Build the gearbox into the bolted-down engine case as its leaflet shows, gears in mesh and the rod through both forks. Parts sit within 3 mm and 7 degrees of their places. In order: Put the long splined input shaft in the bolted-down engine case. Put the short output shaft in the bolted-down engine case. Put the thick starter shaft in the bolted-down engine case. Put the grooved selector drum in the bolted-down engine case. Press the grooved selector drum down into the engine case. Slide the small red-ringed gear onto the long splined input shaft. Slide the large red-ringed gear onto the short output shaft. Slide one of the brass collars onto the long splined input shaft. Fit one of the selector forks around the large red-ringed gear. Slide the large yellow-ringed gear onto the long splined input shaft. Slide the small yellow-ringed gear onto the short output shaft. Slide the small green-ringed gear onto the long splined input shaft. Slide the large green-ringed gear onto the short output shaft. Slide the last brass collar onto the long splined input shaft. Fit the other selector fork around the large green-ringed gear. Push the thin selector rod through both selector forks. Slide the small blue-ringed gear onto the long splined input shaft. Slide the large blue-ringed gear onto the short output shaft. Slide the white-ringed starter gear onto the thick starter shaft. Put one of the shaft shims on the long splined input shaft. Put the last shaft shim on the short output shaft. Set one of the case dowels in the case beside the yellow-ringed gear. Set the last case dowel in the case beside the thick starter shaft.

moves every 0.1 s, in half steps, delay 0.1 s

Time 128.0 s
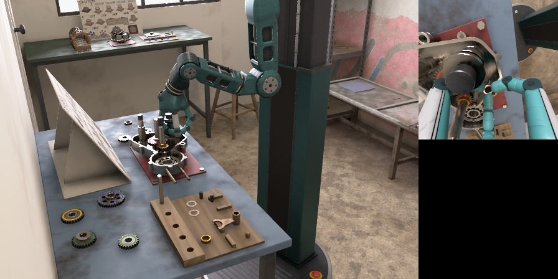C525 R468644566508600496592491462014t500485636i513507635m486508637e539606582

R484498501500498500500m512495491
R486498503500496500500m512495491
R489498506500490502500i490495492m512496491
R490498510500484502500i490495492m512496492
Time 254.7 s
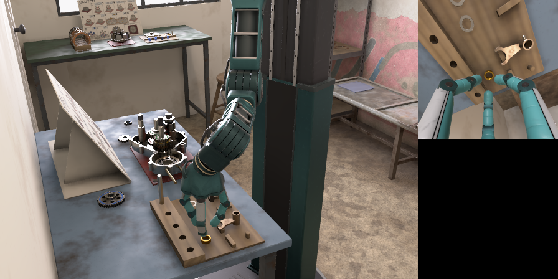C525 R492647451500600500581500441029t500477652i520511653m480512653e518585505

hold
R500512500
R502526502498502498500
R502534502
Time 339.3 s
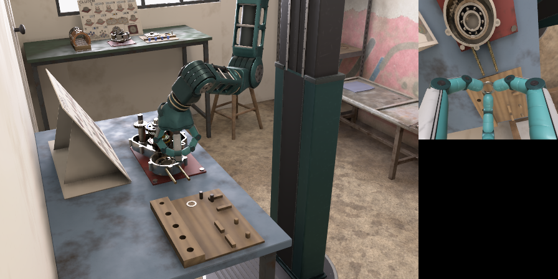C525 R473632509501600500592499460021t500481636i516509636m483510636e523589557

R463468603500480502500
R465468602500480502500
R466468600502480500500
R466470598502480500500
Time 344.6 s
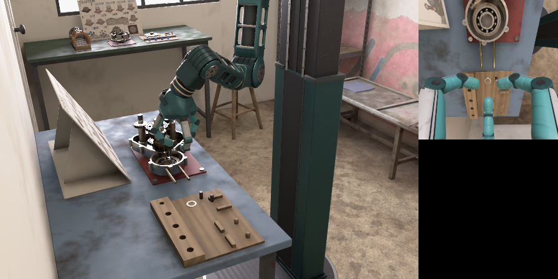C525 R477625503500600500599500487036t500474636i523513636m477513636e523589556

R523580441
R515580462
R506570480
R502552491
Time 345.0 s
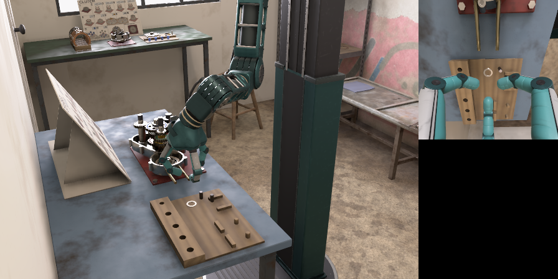C525 R482639491500600501599500487036t500474636i523513636m477513636e523588549

R500534498
R500520500
R500510502
hold
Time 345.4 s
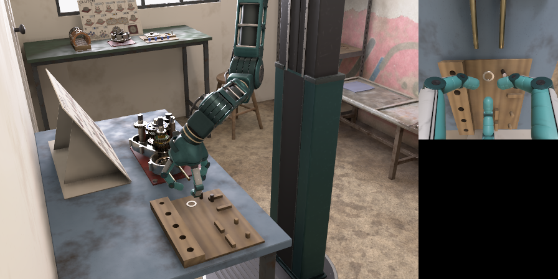C525 R482649489500600501599500487036t500474636i523513636m477513636e523588548

hold
hold
Rt500503502i499500502m501500502
Rt500516507i497498511m503498511
Rt500534509i494497520m506497520
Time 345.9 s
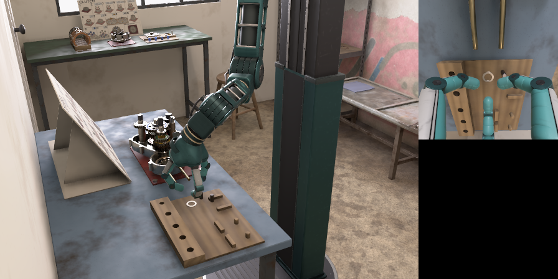C525 R482649490500600500599500487036t500474637i523513637m477513637e523588549

Rt500547501i494496521m506496521
Rt500543492i494496512m506496512
Rt500528489
Rt500511494i495497500m505497500
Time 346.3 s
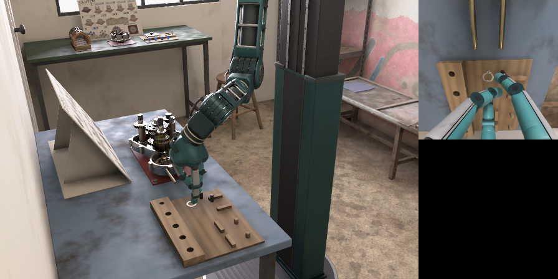C525 R482649490500600500599500487029t500526641i518511661m482511661e523588549

Rt500501500i497498499m503498499
Rt500495503i490494490m510494490
Rt500479513i495497476m505497476
Rt500475512i503502460m497502460
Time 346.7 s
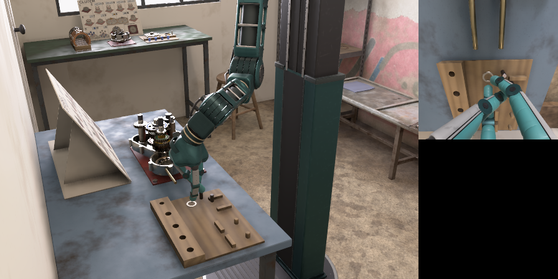C525 R482649490500600500599500487022t500531639i512507658m488507658e523588549

Rt500479509i510506463m490506463
Rt500481509
Rt500486508i499500488m501500488
Rt500492503i502501496m498501496
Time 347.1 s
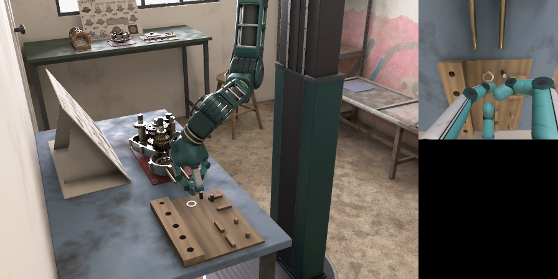C525 R482649490500600500599500487012t500507650i516509615m484509615e523588549

hold
R500502500500494500500
R498506500500480500500t500498501
R498510502498468500500
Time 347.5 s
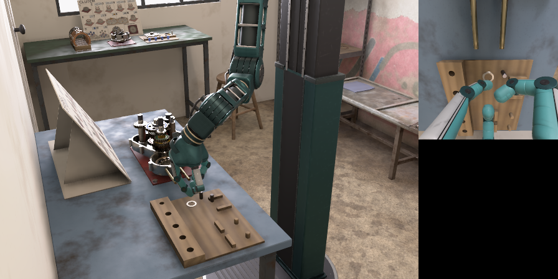C525 R482650489500600500600500490010t500501652i517510613m483510613e523588549

R498516502498464500500
R501522504500472500500
R500526502500486500500
R500522502
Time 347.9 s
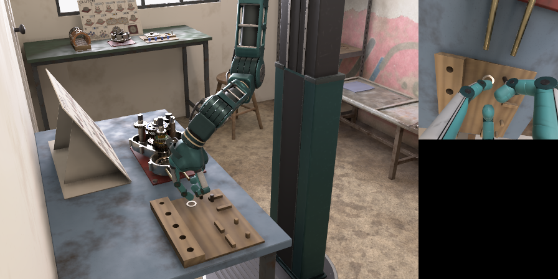C525 R482653490500600500599500512010t500500652i517510613m483510613e524589553

R499516504
R496508509
R495504515
R494502522
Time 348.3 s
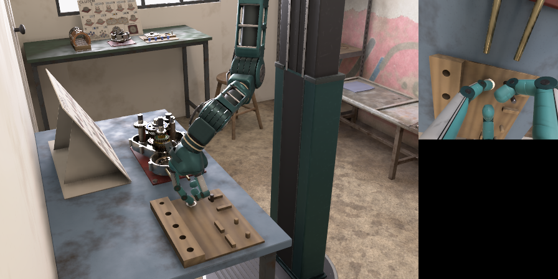C525 R482656490500600500599500512011t500501652i517510613m483510613e524589553

R492502522t500498501
R491500518
R494496511t500497502
R497486507
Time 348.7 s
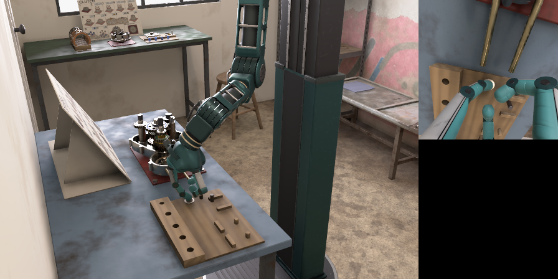C525 R480656494500600500599500512011t500501652i517510613m483510613e525589556

R500472500t500499501
R502464498t500501500
R501464496t500501499
R500474498
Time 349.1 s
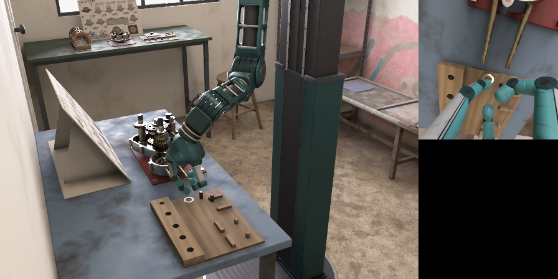C525 R480650495500600500599500512011t500500653i517510613m483510613e525590557

R500488498
hold
hold
Rt500496502i501500504m499500504
Rt500475507i508505521m492505521
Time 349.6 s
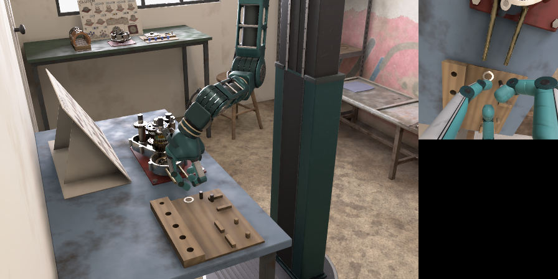C525 R480648495500600500599500512010t500500652i517510613m483510613e525590557

Rt500449508i529517538m471517538
Rt500432500i544525534m456525534
Rt500442493i546526517m454526517
hold
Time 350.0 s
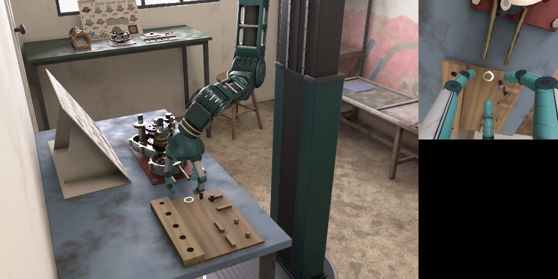C525 R480648495500600500599500512084t500450661i544525650m456525650e525590557

Rt500486495
hold
Rt500498499
R500494500500502500500t500511500i496498500m504498500
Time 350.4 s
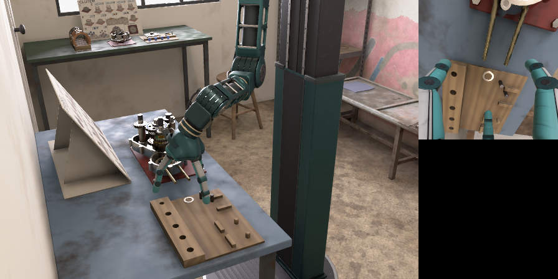C525 R480648495500600500599500512148t500416653i572542653m428542653e525590557

R500484500500506500500t500515500i491495499m509495499
R500480500500514500500i491495499m509495499
R500484500500524500500t500506499i491495499m509495499
R500492500500530500500t500504500i490494500m510494500
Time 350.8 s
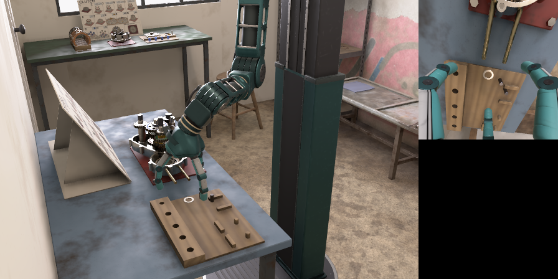C525 R480645495500600500600500507129t500430653i564537653m436537653e525589556

R500496500500534500500t500504500i489494500m511494500
R500500500502532500500t500505500i489494500m511494500
R500504500502526498500t500507500i490494500m510494500
R500512500500516500500t500507500i489494500m510494500
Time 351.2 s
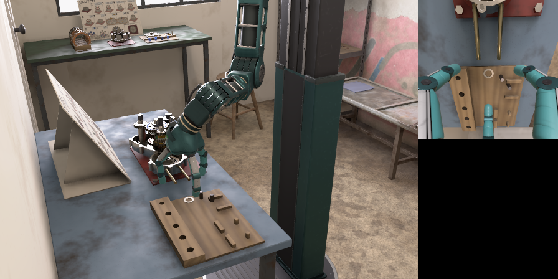C525 R480644495500600500599500485106t500435652i552530652m448530652e523589553

R500522500500508500500t500508500i489494500m510494500
R500524502t500508500i490494495m510494495
R500518502t500509500i490494490m510494491
R500510500t500508500i489494485m510494486
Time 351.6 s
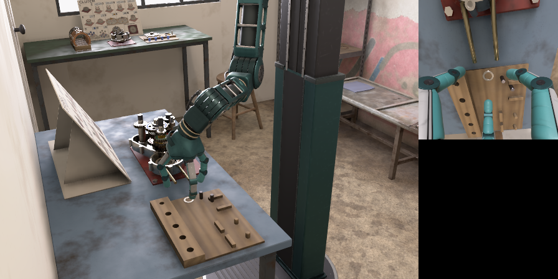C525 R480648495500600500597500477080t500445652i539522651m461523651e523588551

Rt500511496i490494489m510494489
Rt500512491i492495494m509495493
Rt500511488i497498498m503498497
Rt500512488i497498499m503498499
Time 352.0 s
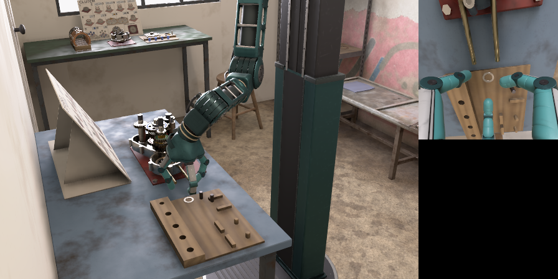C525 R480649495500600500597500477054t500456650i527515637m473516638e523588551

Rt500510493
Rt500506499
Rt500497504i496498498m504498498
Rt500493503i500500501m501500500
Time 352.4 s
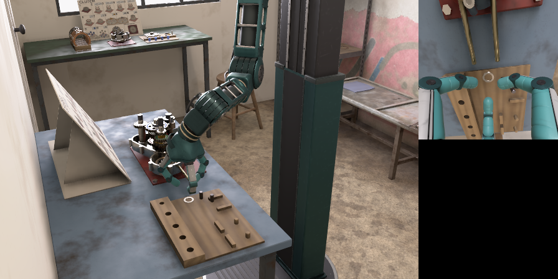C525 R480649495500600500597500477038t500471638i523513636m477513636e523588551

Rt500501497i501500500
Ri501501501
Rt500505497
Rt500504499
